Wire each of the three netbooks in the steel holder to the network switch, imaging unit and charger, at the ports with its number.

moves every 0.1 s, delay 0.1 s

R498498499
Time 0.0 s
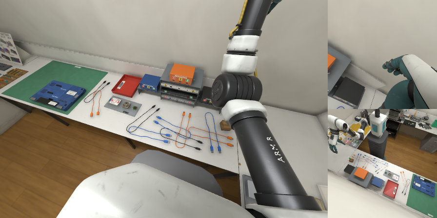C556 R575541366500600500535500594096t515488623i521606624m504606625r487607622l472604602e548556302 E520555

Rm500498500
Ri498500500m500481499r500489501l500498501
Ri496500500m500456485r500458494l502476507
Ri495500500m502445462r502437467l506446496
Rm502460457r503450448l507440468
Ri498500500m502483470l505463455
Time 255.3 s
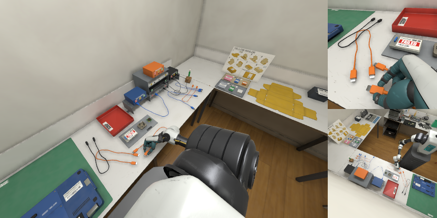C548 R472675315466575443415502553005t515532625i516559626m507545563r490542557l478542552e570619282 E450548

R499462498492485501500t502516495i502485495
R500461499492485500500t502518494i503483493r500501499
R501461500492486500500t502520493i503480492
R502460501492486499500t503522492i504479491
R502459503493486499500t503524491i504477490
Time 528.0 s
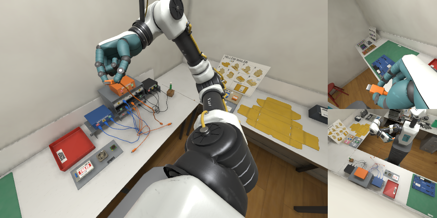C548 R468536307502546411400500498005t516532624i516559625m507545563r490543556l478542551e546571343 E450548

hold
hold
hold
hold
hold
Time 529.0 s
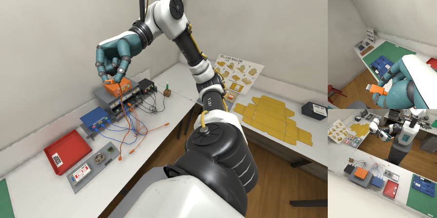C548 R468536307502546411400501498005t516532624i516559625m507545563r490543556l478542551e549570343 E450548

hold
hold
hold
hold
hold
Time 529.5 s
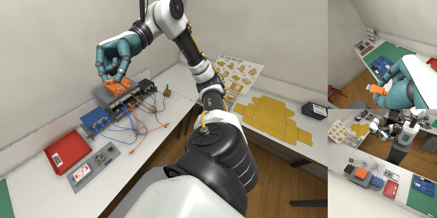C548 R468536307502546411400501498005t516532624i516559625m507545563r490543556l478542551e549570343 E450548

hold
hold
hold
hold
hold
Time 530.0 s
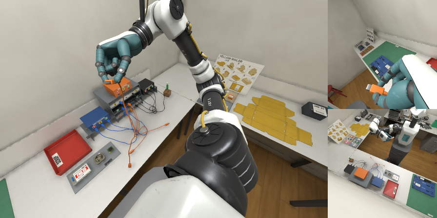C548 R468536307502546411400501498005t516532624i516559625m507545563r490543556l478542551e549570343 E450548

hold
hold
hold
hold
hold
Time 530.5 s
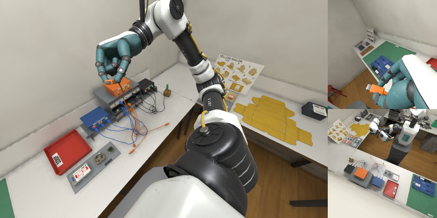C548 R468536307502546411400501498005t516532624i516559625m507545563r490543556l478542551e549571343 E450548

hold
hold
hold
hold
hold
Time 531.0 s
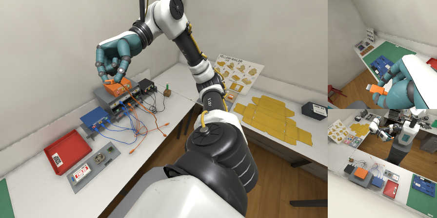C548 R468536307502546411400501498005t516532624i516559625m507545563r490543556l478542551e549571343 E450548

hold
hold
hold
hold
hold
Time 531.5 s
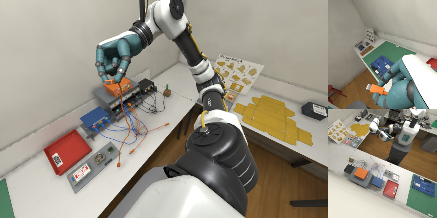C548 R468536307502546411400501498005t516532624i516559625m507545563r490543556l478542551e549571343 E450548

hold
hold
hold
hold
hold
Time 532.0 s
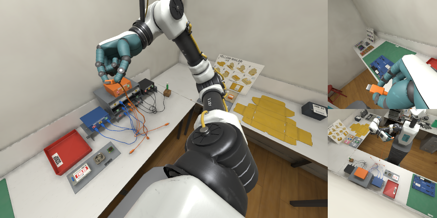C548 R468536307502546411400501498005t516532624i516559625m507545563r490543556l478542551e549571343 E450548

hold
hold
hold
hold
hold
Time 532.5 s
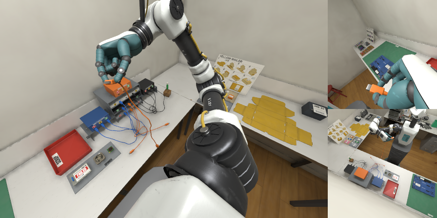C548 R468536307502546411400501498005t516532624i516559625m507545563r490543556l478542551e549570343 E450548

hold
hold
hold
hold
hold
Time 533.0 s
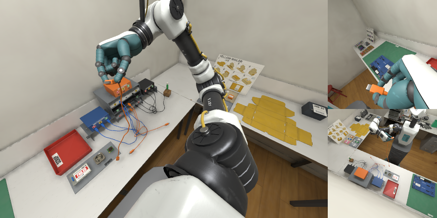C548 R468536307502546411400501498005t516532624i516559625m507545563r490543556l478542551e549570343 E450548

hold
hold
hold
hold
hold
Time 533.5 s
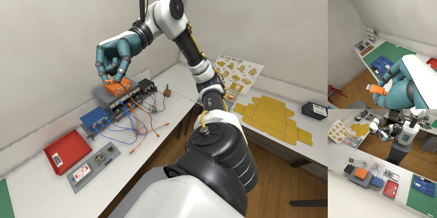C548 R468536307502546411400501498005t516532624i516559625m507545563r490543556l478542551e549571343 E450548

hold
hold
hold
hold
hold
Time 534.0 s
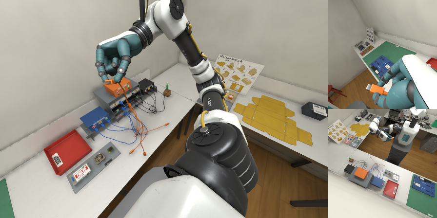C548 R468536307502546411400501498005t516532624i516559625m507545563r490543556l478542551e549570343 E450548

hold
hold
hold
hold
hold
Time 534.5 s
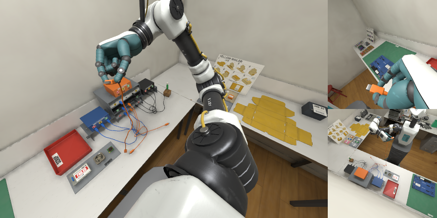C548 R468536307502546411400501498005t516532624i516559625m507545563r490543556l478542551e549571343 E450548

hold
hold
hold
hold
hold
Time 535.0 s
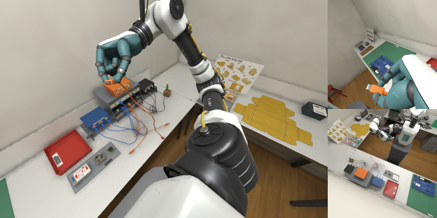C548 R468536307502546411400501498005t516532624i516559625m507545563r490543556l478542551e549571343 E450548

hold
hold
hold
hold
hold
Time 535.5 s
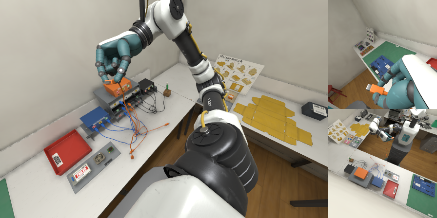C548 R468536307502546411400501498005t516532624i516559625m507545563r490543556l478542551e549570343 E450548

hold
hold
hold
R496504499501502498500
R493510499502503497500
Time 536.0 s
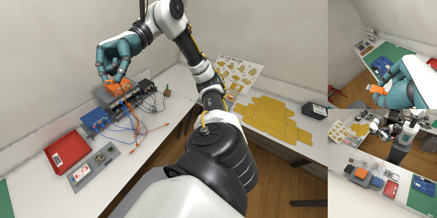C548 R468536307502546411400501498005t516532624i516559625m507545563r490543556l478542551e549571343 E450548

R491514498502504496500
R491514499503504495500i502491498
R493512499503504496500
R495509499502503497500
R496507499502503497500i501489496
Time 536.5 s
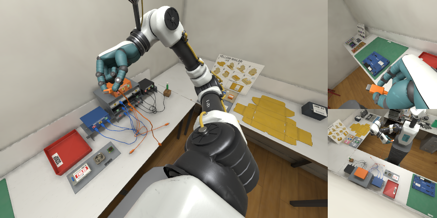C548 R465544307500550413400508505005t516532624i516560626m507545563r490543556l478542551e548573343 E450548

R496506500502503497500
R497505500501502498500
R497505500501502498500
R498505500501502498500
R498505500501502498500
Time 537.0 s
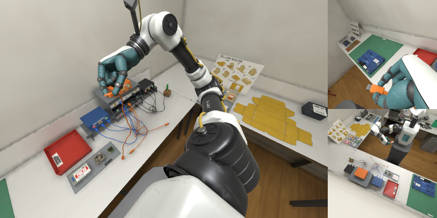C548 R463548308498551414401512509005t516532624i516559626m507545563r490543556l478542551e549574342 E450548

R498504500501502498500
R497504500502502498500
R497504500502502498500
R498505500501502498500
R499505500501502498500
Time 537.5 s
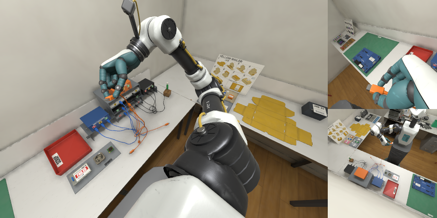C548 R463551309497553415402515513005t516532624i516559626m507545563r490543556l478542551e549575342 E450548

R499505501501502498500
R498505501502502498500
R498506501502502497500
R498506501502502497500
R498507502502503497500
